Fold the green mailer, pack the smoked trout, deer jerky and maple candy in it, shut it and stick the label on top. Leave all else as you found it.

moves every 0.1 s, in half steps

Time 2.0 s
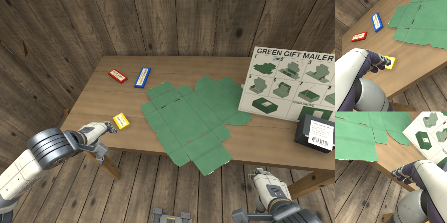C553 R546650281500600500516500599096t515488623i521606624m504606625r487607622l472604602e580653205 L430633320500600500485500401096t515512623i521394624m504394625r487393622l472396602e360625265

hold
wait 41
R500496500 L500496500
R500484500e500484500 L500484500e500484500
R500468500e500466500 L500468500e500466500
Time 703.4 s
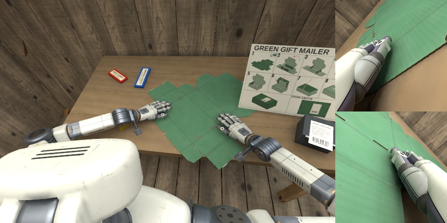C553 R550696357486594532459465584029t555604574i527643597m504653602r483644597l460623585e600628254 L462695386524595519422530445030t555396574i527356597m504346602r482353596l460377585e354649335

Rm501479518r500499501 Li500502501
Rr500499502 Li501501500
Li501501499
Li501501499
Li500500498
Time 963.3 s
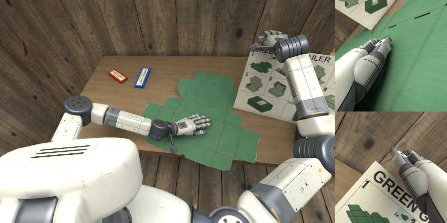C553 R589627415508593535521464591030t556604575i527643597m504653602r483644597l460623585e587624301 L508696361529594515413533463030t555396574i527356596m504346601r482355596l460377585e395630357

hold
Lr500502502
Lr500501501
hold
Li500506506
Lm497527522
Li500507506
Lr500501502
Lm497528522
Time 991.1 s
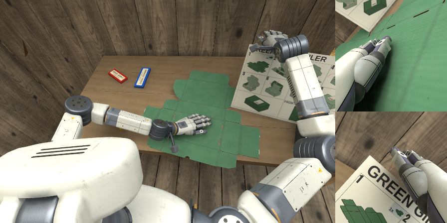C553 R589627416508593535521464591030t556604575i527643597m504653602r483644597l460623585e587624301 L508695361529595515414533462030t555396574i527356597m503346602r483355597l460377585e396630357

hold
Li500506506m501528522
Lr500501502
hold
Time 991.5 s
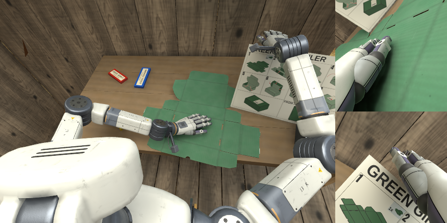C553 R589627416508593535521464591030t556604575i527643597m504653602r483644597l460623585e587624301 L508695361529595515414533462030t555396574i527356596m504346601r483355597l460377585e395630357

hold
Lm501527522r499503503
hold
hold
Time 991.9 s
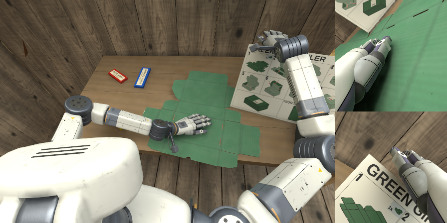C553 R589627416508593535521464591030t556604575i527643597m504653602r483644597l460623585e587624301 L508695361529595515414533462030t555396574i527356596m504346601r482355597l460377585e396630357

Li499507507r499502502
hold
hold
Lm502528522
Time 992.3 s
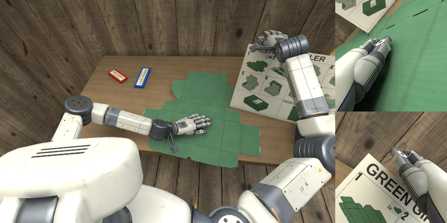C553 R589627416508593535521464591030t556604575i527643597m504653602r483644597l460623585e587624301 L508695361529595515414533462030t555396574i527356596m504346601r482355597l460377585e396630357

Lr500502502
hold
hold
Li499507508
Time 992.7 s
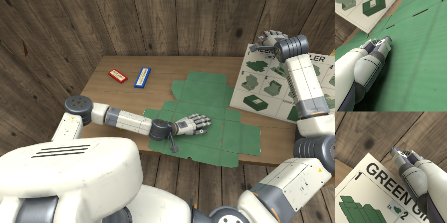C553 R589627416508593535521464591030t556604575i527643597m504653602r483644597l460623585e587624301 L508695361529595515414533461030t555396574i527356596m504346601r483355597l460377585e396630357

hold
hold
Lm503528522
Li499507507
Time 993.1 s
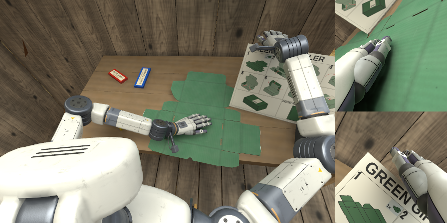C553 R589627416508593535521464591030t556604575i527643597m504653602r483644597l460623585e587624301 L508695361529595515414533461030t555396574i527356597m504346601r483355597l460377585e395630357

Lr499502503
Li498507507
hold
Lr499501501
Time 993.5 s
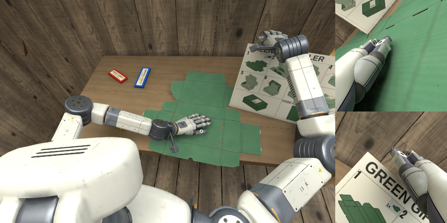C553 R589627416508593535521464591030t556604575i527643597m504653602r483644597l460623585e587624301 L508695362529595515414533461030t555396574i527356597m504346601r482355598l460377585e395630357

hold
hold
hold
hold
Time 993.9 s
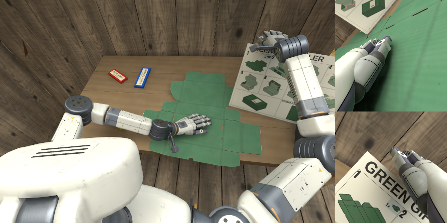C553 R589627416508593535521464591030t556604575i527643597m504653602r483644597l460623585e587624301 L508695362529595515414533461030t555396574i527356597m504346601r482355597l460377585e396630357

Lr499502501
hold
Lm504529522r500502502
hold
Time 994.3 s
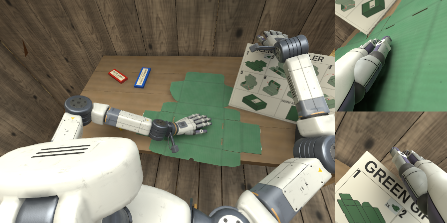C553 R589627416508593535521464591030t556604575i527643597m504653602r483644597l460623585e587624301 L508695362529595515414533461030t555396574i527356597m504346602r482355597l460377585e396630357

Li498508508
Lr500502503
Lm503528522
Lr500502502
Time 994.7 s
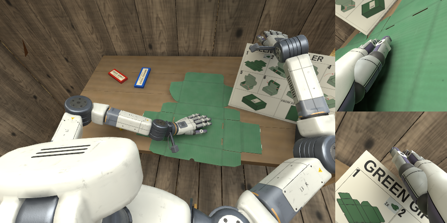C553 R589627416508593535521464591030t556604575i527643597m504653602r483644597l460623585e587624301 L508695362529594515414533461029t555396574i527357597m504347602r482355598l460377585e395630357

Li497507507
hold
hold
Lm504527522
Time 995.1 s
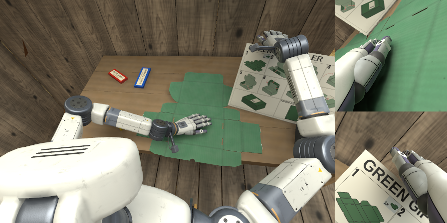C553 R589627416508593535521464591030t556604575i527643597m504653602r483644597l460623585e587624301 L508695361529594515414533461029t555396574i527357597m504347602r482356598l460377585e395630357

hold
hold
Li497507507
Lm504527521r499501502
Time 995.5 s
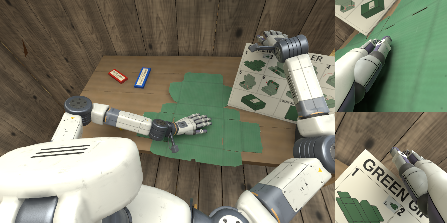C553 R589627416508593535521464591030t556604575i527643597m504653602r483644597l460623585e587624301 L508695361529594515414533461030t555396574i527357597m504346602r483355598l460377585e395630357

hold
hold
Li497506507r500503502
Lr500503503
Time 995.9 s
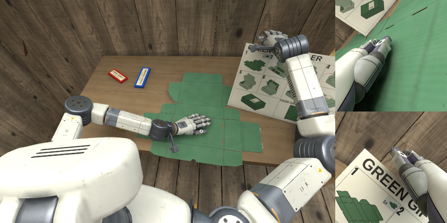C553 R589627416508593535521464591030t556604575i527643597m504653602r483644597l460623585e587624301 L508695361529594515414533461030t555396574i527357597m505347602r482355598l460377585e395630357

Lm503527521r500502501
Li497506506
Li497505506r499501501
Lr500502503
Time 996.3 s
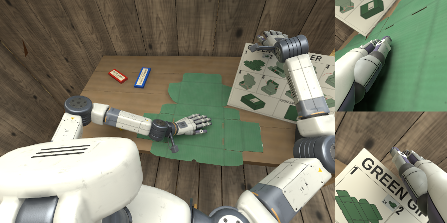C553 R589627416508593535521464591030t556604575i527643597m504653602r483644597l460623585e587624301 L508695361529594515414533461030t555396574i527356597m504346601r482355597l460377585e395630357

Li497505505
Li497506507r500502502
Li497507507
Li497505505
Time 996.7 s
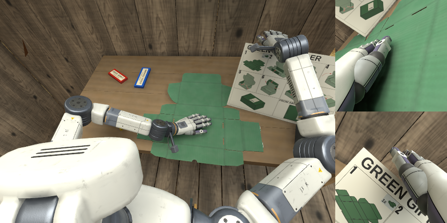C553 R589627416508593535521464591030t556604575i527643597m504653602r483644597l460623585e587624301 L508695361529594515414533462030t555396574i527356597m504347602r482356598l460377585e395630357

hold
Li497505505
Li497506505
Lr499502502
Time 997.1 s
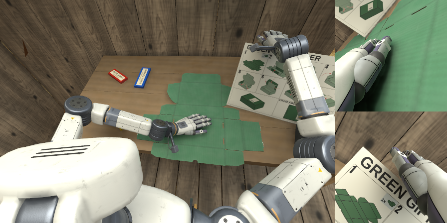C553 R589627416508593535521464591030t556604575i527643597m504653602r483644597l460623585e587624301 L508695361529594515414533462030t555396574i526357596m505346602r483355597l460377585e395630357

hold
Li498507507r499502503
Lr499501502
hold
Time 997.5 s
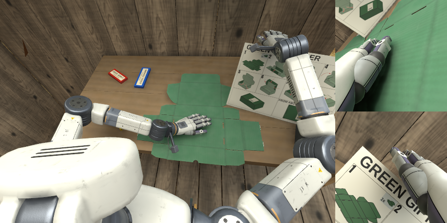C553 R589627416508593535521464591030t556604575i527643597m504653602r483644597l460623585e587624301 L508695361529594515414533462029t555396574i526357597m505346602r482355598l460377585e395630357

hold
hold
Li499507507r500501501
hold
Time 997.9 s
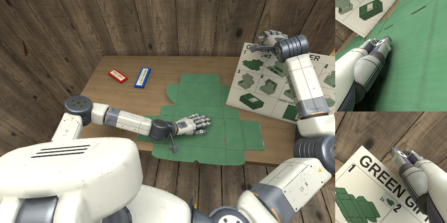C553 R589627416508593535521464591030t556604575i527643597m504653602r483644597l460623585e587624301 L508695361529594515414533461029t555396574i526357597m505346602r482355597l460377585e395630357

hold
Li498507508
hold
Lm502528522
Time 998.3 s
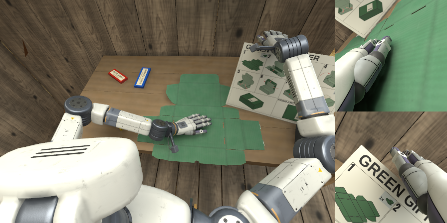C553 R589627416508593535521464591030t556604575i527643597m504653602r483644597l460623585e587624301 L508695361529594515414533461030t555396574i527357597m505347602r483355597l460377585e395630357

Li499506507
hold
hold
Li498505506r499502501
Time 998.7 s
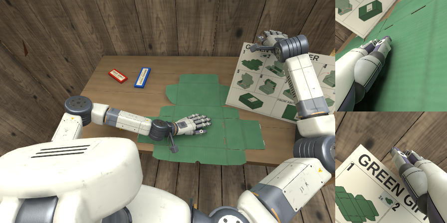C553 R589627416508593535521464591030t556604575i527643597m504653602r483644597l460623585e587624301 L508695361529594515414533462030t555396574i527356597m505347602r483355597l460377585e395630357

Li498505505
Li498506506
Lr499502503
Lm501528521
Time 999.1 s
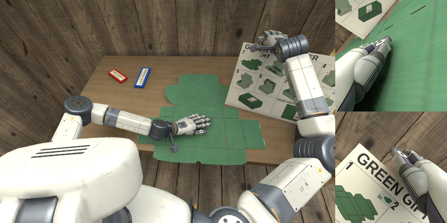C553 R589627415508593535521464591030t556604575i527643597m504653602r483644597l460623585e587624301 L508695361530594515414533462029t555396574i527357598m505347602r482356598l460377585e395630357

hold
Li499505504r499501501
Lm502526520
Li499504503
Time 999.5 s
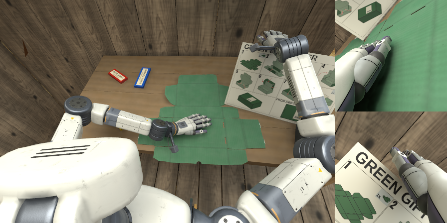C553 R589627415508593535521464591030t556604575i527643597m504653602r483644597l460623585e587624301 L508695361530594515414533462029t555396574i527357598m505348603r482356598l460377585e395630357

Li499504503r499500500
Li499503502r500499500
Li499502501
Li499501500m501525520
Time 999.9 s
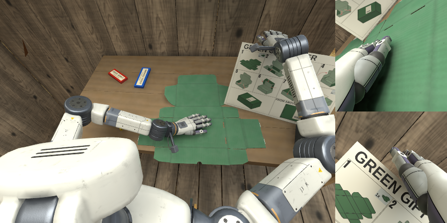C553 R589627415508593535521464591030t556604575i527643597m504653602r483644597l460623585e587624301 L508695361530594515414533462029t555396574i527357598m505347602r482355598l460377585e395630357

Li498500499r501500499
Li498500498r501502502
Li498499497r501501500
Li499499496
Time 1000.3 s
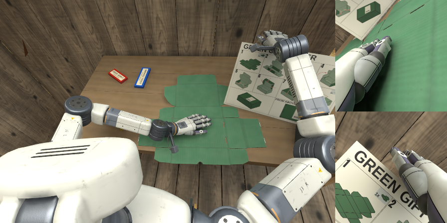C553 R589627416508593535521464591030t556604575i527643597m504653602r483644597l460623585e587624301 L508696361529594515414533462030t555396574i527356596m505346601r482355597l460377585e395630357

hold
Li499498495r500501502
Li500500499m500528523r500500501
Li501500501r500502502
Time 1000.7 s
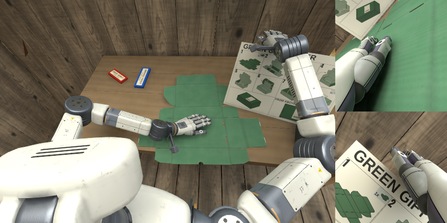C553 R589627416508593535521464591030t556604575i527643597m504653602r483644597l460623585e587624301 L508696361529595515414532462032t555396574i526354592m505345600r483353595l460377585e395630357

Lr500502503
Li501501502m499529524r500503503
Li500502504r500503504
Lr499502502
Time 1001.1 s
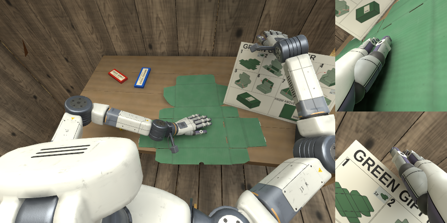C553 R589627416508593535521464591030t556604575i527643597m504653602r483644597l460623585e587624301 L508696361529595515414532462032t555396574i527354594m505345600r483354596l460377585e395630357

Li500503504r499503504
Li500502503r500504504
Li500502503m499530524r500504504
hold
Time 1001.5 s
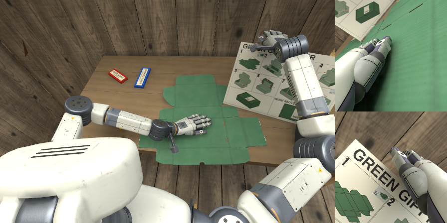C553 R589627416508593535521464591030t556604575i527643597m504653602r483644597l460623585e587624301 L508696361529595515413532462031t555396574i527355595m505345600r482354596l460377585e395630357

Lr500504504
Li500503503
Lm500530524
Lr500504505
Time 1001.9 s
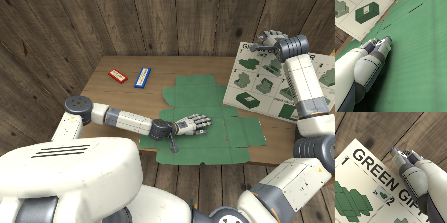C553 R589627416508593535521464591030t556604575i527643597m504653602r483644597l460623585e587624301 L508696361529595515413532462031t555396574i527355595m504345600r482355596l460377585e396630357

Li500504504
Lm499530523
Li500504504
hold
Li500504505r500504504
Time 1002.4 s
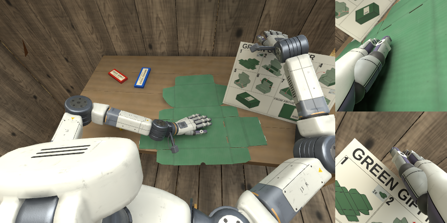C553 R589627415508593535521464591030t556604575i527643597m504653602r483644597l460623585e587624301 L508695361529595515413533462030t555396574i527356596m504346601r482355598l460377585e396630357

Li500505505
Li500504505
hold
Li500504505
hold
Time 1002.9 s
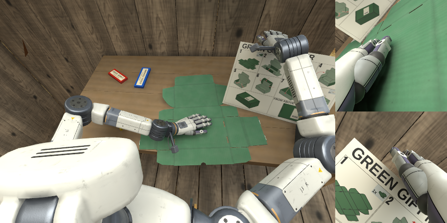C553 R589627415508593535521464591030t556604575i527643597m504653602r483644597l460623585e587624301 L508695361529594515413533462030t555396574i527356597m504347602r482356598l460377585e396630357

hold
Lm500528522r501503503
hold
hold
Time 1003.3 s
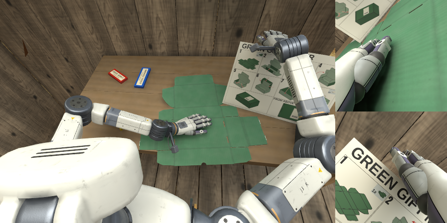C553 R589627416508593535521464591030t556604575i527643597m504653602r483644597l460623585e587624301 L508695361529594515413533462030t555396574i527356597m504347602r482356598l460377585e396630357

Lr500503504
hold
Li500505504r500503503
Lm499528522
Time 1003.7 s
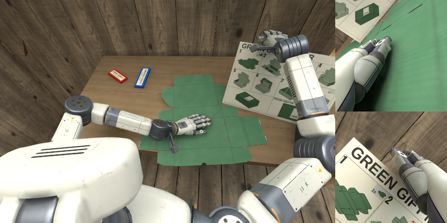C553 R589627415508593535521464591030t556604575i527643597m504653602r483644597l460623585e587624301 L508695361529594515414533462030t555396574i527356596m505346602r483355598l460377585e395630357

hold
Li500504504
Li500503504r500503504
hold
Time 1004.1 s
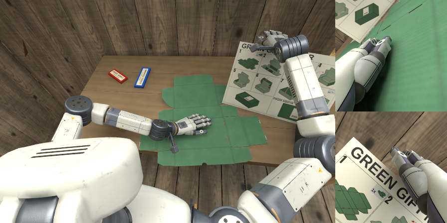C553 R589627415508593535521464591030t556604575i527643597m504653602r483644597l460623585e587624301 L508695361529594515413533462030t555396574i527356596m504346601r482355598l460377585e396630357

Lr500503503
Li500505506
hold
hold
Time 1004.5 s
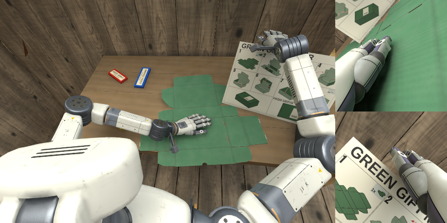C553 R589627415508593535521464591030t556604575i527643597m504653602r483644597l460623585e587624301 L508695361529594515413533462030t555396574i527356597m504346602r482356598l460377585e396630357

Lr500503504
Lm499527522
hold
Lr500503503
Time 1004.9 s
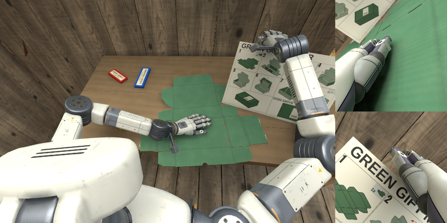C553 R589627415508593535521464591030t556604575i527643597m504653602r483644597l460623585e587624301 L508695361529594515413533462030t555396574i527356596m504346601r482355598l460377585e395630357

hold
Lm499528522
Li499506506
hold
